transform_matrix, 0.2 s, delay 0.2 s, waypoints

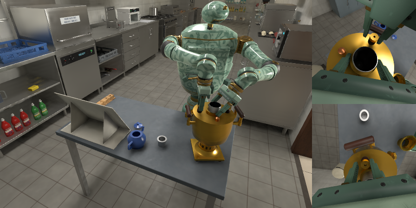R 619 -100 312, 1 0 -100, -100 0 -1, 34. L 610 -27 292, 17 -61 -77, -96 -27 0, 74. Base. Camera 1390 -265 788, -85 -6 -52, -7 100 0
right matrix: -0.004 -1.000 0.006 0.619 -1.000 0.004 0.001 -0.100 -0.001 -0.006 -1.000 0.312; gripper: 0.034
left matrix: 0.208 -0.963 0.170 0.610 -0.744 -0.268 -0.612 -0.027 0.635 0.001 -0.772 0.292; gripper: 0.074
base: 0.000 0.000 0.000

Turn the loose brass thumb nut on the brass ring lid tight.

right matrix: 0.119 -0.993 0.005 0.618 -0.993 -0.119 0.001 -0.099 -0.001 -0.006 -1.000 0.311
left matrix: 0.206 -0.965 0.163 0.610 -0.742 -0.263 -0.617 -0.028 0.638 0.006 -0.770 0.292; gripper: 0.064
